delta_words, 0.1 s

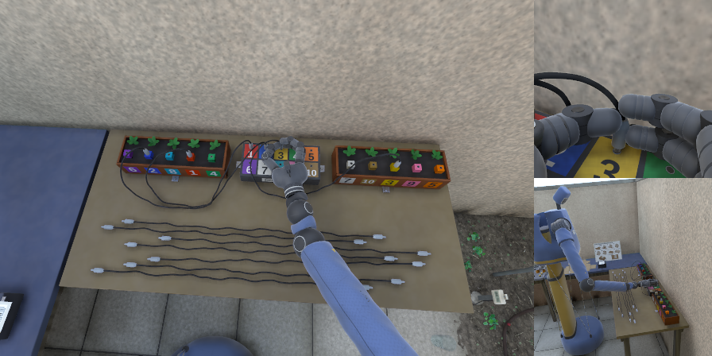R 38 841 505, -19 11 98, 97 -11 20, 0, tips 0 -13 158, 15 5 159, -15 13 161. Base. Camera 927, -1 91 41, 100 1 0

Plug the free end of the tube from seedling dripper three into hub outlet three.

R right 1 down 8 near 1t500515491i500491494m500484492 B500500500
